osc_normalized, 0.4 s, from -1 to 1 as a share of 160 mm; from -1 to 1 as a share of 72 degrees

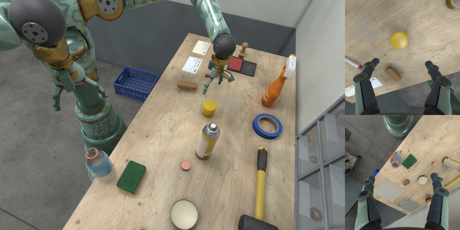R 356 40 345, 0 0 -100, 0 100 0, 83, tips 0 -50 96, 0 49 97. L 276 455 157, 0 -1 -100, 28 -96 1, 72, tips 0 42 97, 0 -41 97. Camera 671 103 662, -53 26 -81, 39 92 4

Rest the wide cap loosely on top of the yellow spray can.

[0.000, 0.000, 0.000, 0.000, 0.000, 0.000, -1.00, 0.000, 0.000, 0.000, 0.000, 0.000, 0.000, 0.029, 0.074, -0.300, 0.003, -0.005, 0.029, -0.72, 0.000, 0.000, 0.000, 0.000, 0.000, 0.000]
